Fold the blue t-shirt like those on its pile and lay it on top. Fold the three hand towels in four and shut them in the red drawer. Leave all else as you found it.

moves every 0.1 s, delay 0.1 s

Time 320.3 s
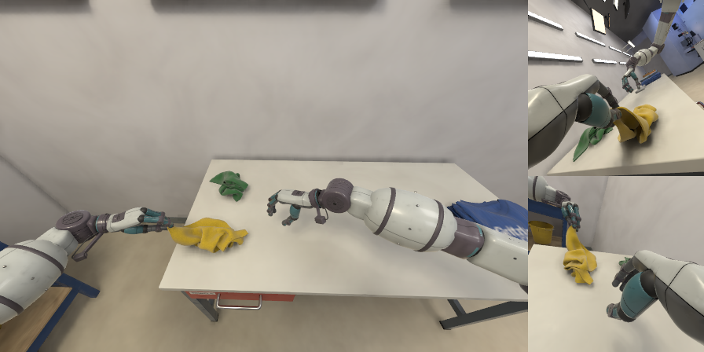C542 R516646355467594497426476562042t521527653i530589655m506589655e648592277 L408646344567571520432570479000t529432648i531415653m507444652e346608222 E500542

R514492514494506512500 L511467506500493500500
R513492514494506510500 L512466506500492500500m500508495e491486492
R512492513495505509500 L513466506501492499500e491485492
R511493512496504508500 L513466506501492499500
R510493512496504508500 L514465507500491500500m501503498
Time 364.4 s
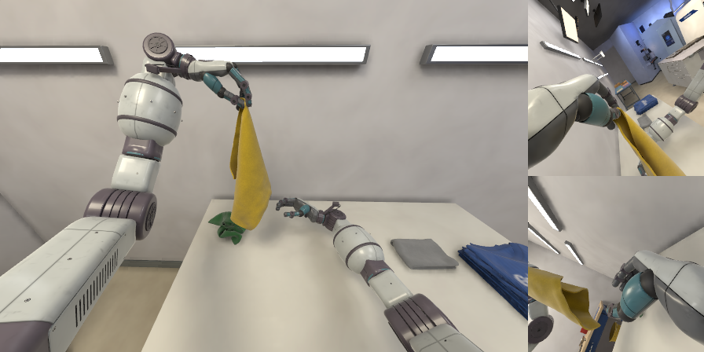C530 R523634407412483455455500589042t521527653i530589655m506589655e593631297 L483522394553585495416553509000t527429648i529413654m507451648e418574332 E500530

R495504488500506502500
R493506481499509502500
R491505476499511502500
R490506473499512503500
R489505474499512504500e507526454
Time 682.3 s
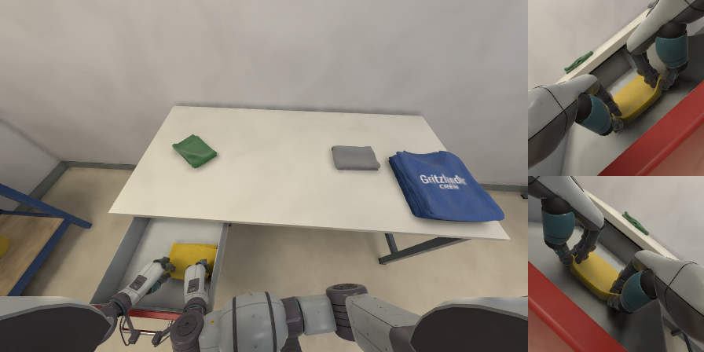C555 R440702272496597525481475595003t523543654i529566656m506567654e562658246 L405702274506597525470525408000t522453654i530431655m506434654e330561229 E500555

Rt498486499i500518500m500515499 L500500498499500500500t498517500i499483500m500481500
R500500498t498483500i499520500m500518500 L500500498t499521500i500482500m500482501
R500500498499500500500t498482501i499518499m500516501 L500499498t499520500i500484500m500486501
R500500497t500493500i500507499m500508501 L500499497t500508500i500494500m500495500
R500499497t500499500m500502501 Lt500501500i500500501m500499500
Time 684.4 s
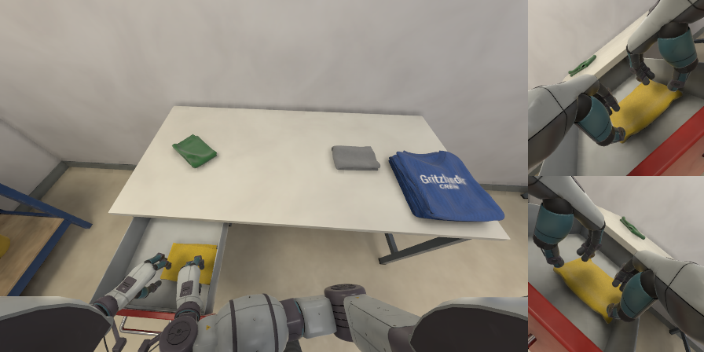C555 R439687269496597523481477596040t521527653i530589654m506588655e561658246 L404688271506597522470523407040t522472653i530412655m506412654e328549224 E500555

R500472512502500499500e496502489 L501473511502500500500
R501477511e497502490 L501478511
R501484509 L500484509501500500500
R500492506501500500500 L500492505501500499500
hold
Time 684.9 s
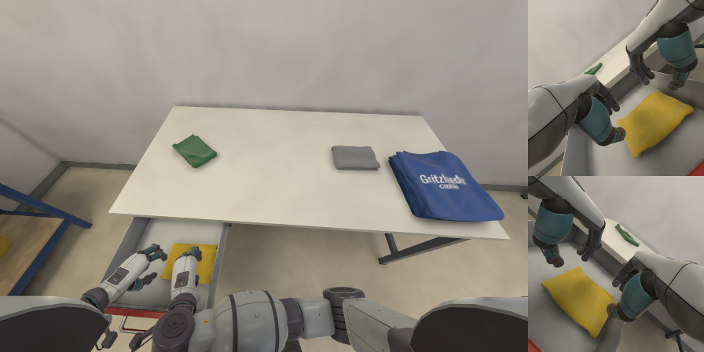C555 R440675275496597524481475595040t521527653i530589654m506588655e559658244 L405676276506597524470525408040t522472653i530412655m506412654e328539219 E500555

L500500501
hold
R501499500 L500499501t500502500i500497500m500498500
R504494506501500500500 L499494505501499500500t500504500i500496500m500496500
R508488514502500501500 L499488511502498500500
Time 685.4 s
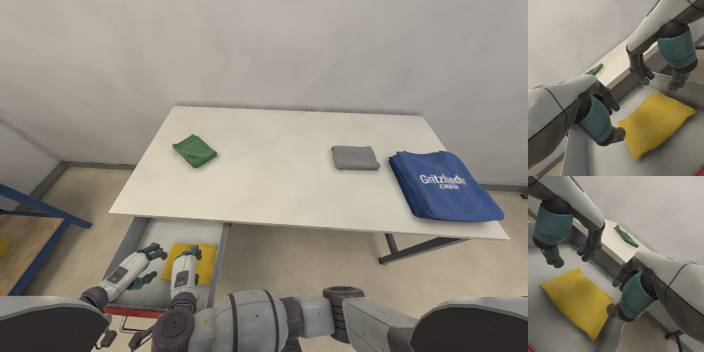C555 R440675275496597525481475595040t521527653i530589654m506588655e559658245 L405675277507597525471526408042t521473653i530411655m506411654e328538219 E500555

R514481522502499501500e513496517 L499481519503497499500
R518477528503499501500e517494522 L499476525503496499500
R521475532504499501500e521492522 L499476528503496499500
R522477531504499501500e523492520 L499478528504495498500
R523480530503499501500e526491520 L500481529504495498500
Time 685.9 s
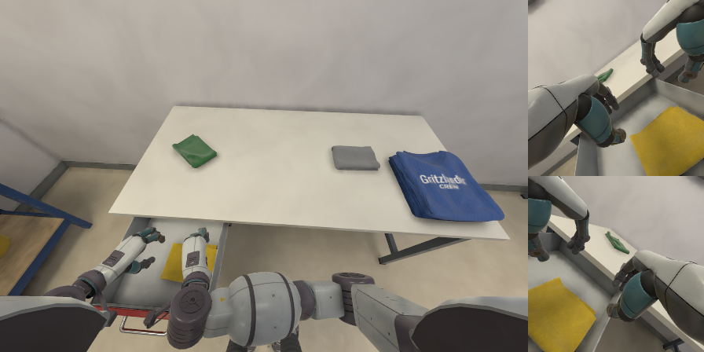C555 R449663289494595530480469593040t521527653i530589654m506588655e566656253 L404664289507595530477531408047t521476653i530408655m506408654e328533217 E500555

R524483529503498501500e528490519 L501483530503494499500
R526484529502498501500e531488518 L503484531501493500500
R529487529501498500500e534487517 L504486531500491500500
R531487530501497500500e537484517 L504486532500491500500
R532489529501497500500e540482515 L505487532500491500500
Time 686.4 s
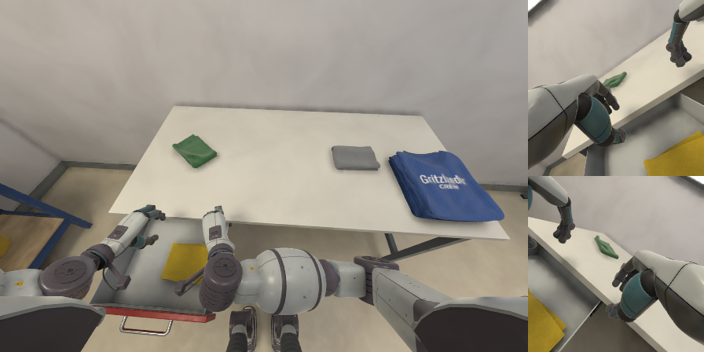C555 R463654305491594534477465591040t521527653i530589654m506588655e582650263 L405655306504594533491533406047t521476653i530408655m506408654e328535218 E500555

R533488528501497501500e542480513 L505487533500490501500
R535489528501497501500e543477511 L505488534500490501500
R536490528501497500500e544475509 L506490534500491500500
R536491528501497500500e544472507 L507490535500491500500
R536492528500497500500e544470505 L507491536500491501500
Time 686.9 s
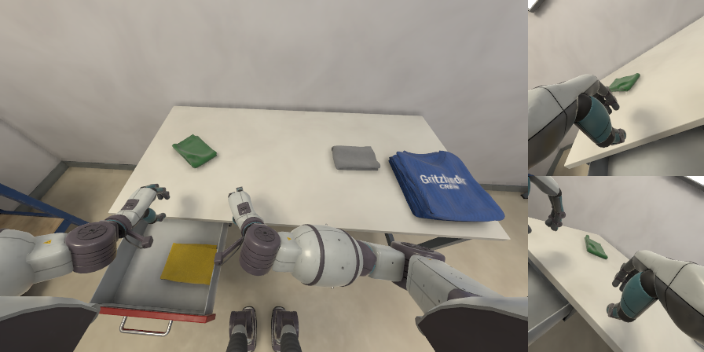C555 R481648320489593535471464589040t521527653i530589654m506588655e605638270 L408649324499595532507532406047t521476653i530408655m506408654e328544226 E500555

R536492527500497501500e544469503 L507493536500491501500
R536492527501497501500e542468501 L507494536500490501500
R535493527501497500500e540467499 L508495537500490501500
R534492528501497500500e537465498 L508496538499490500500e510525538
R533494528500497501500e535465497 L508498539499489500500
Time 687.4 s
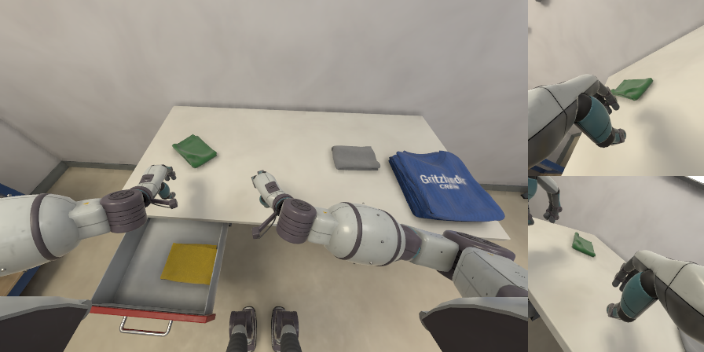C555 R500644335487593535466463586040t521527653i530589654m506588655e628621272 L411646344493595530524531408047t521476653i530408655m506408654e331558241 E500555

R533495528500496501500e533466496 L509500540499488500500
R532494527500495501500e531465496 L511502540498487499500
R531493527500495500500e528465496 L512502542498486499500
R531494528500495500500e524467495 L513502543498486500500
R531495527500496501500e522469494 L515504543498486500500
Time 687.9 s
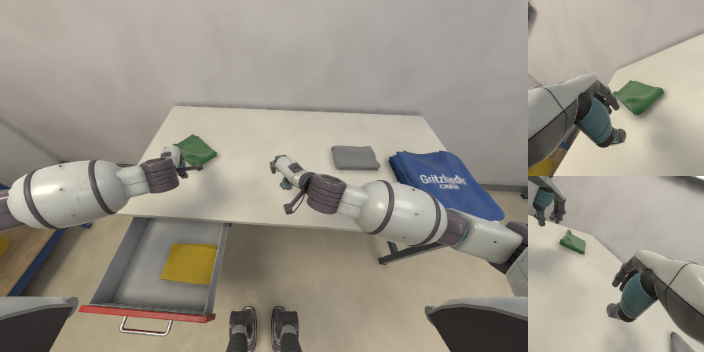C555 R517641350484593534459462583040t521527653i530589654m506588655e645603270 L417646365489596524546527415047t521476653i530408655m506408654e340572264 E500555

R531496527500496501500 L516506544498486499500
R531496527500495500500 L517506544498486499500
R529496526500495500500 L516507543498486499500e537519543
R523497521500496501500 L514506536499489500500e532513535
R517498515500497501500 L510505526499492500500e524509524
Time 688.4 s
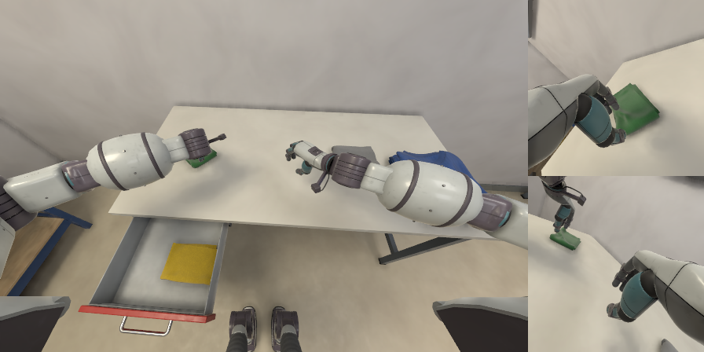C555 R533638364481593533453462580040t521527653i530589654m506588655e655587267 L425649388486598516566521428047t521476653i530408655m506408654e358585288 E500555

R509499507 L504503513500496500500
L500500504
R499500499
hold
L500501501
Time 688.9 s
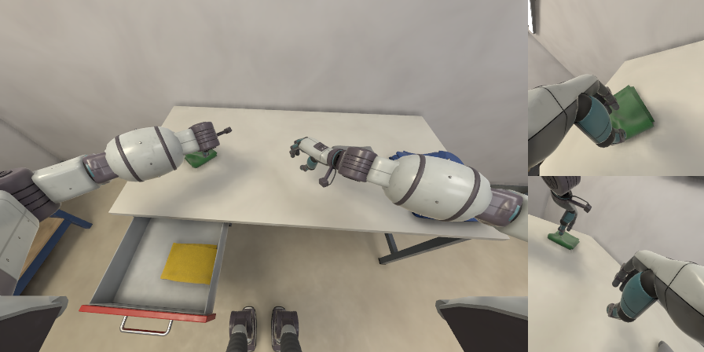C555 R536638367480592532451462579040t521527653i530589654m506588655e657583267 L427650393485598515570521432047t521476653i530408655m506408654e365587295 E500555

L500504502
L500507502
L499511503500501500500
L498514503
L498516503500501499500
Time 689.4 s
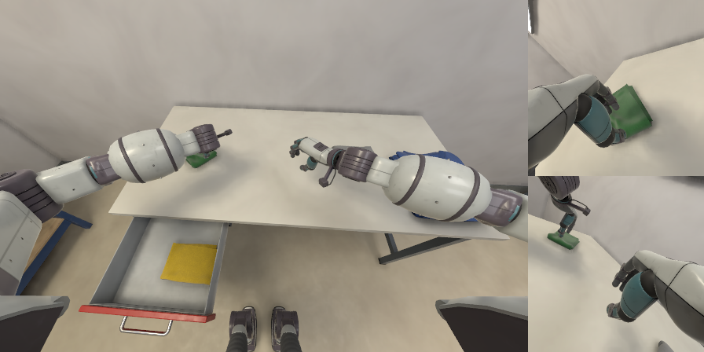C555 R536638367480592532451462579040t521527653i530589654m506588655e657583267 L427654394485598515569521431047t521476653i530408655m506408654e365588295 E500555

L499516503
L499516503499501500500
L500516502499501500500e502503501
L500516501500501499500e501502500
L500515501
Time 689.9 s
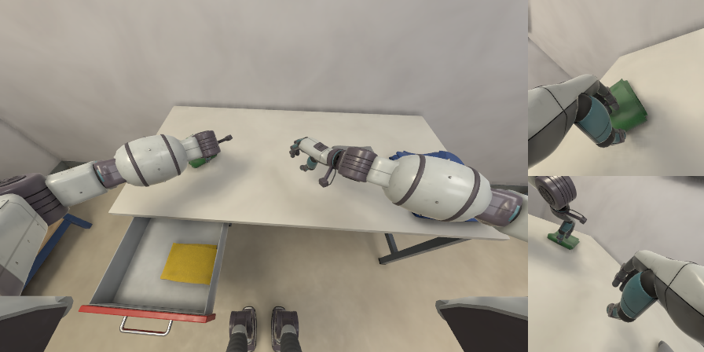C555 R536638367480593532451462579040t521527653i530589654m506588655e657583267 L426663395486598514568519430047t521476653i530408655m506408654e366591294 E500555

L500512500500501500500
L501509500
L500505500
hold
hold
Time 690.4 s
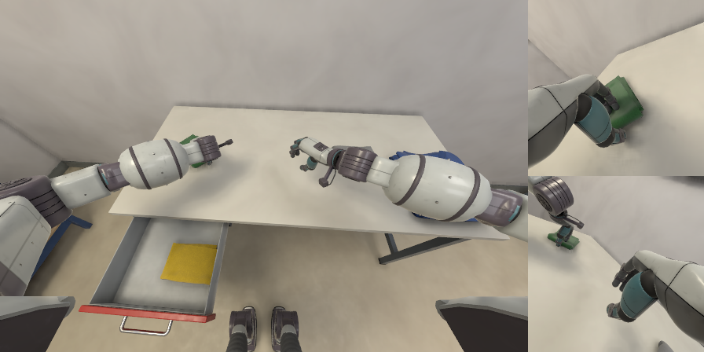C555 R536638367480592532451462579040t521527653i530589654m506588655e657583267 L426667396487598514568519429048t521476653i530408655m506408654e367593294 E500555

L499501501t500497500i500502500m500501500
Lt500494500i500505500m500505500
L498501502
L498500502t500496500i500505500m500504500
L498500502t500497500i500505500m500505500
L498500502t500497500i500505500
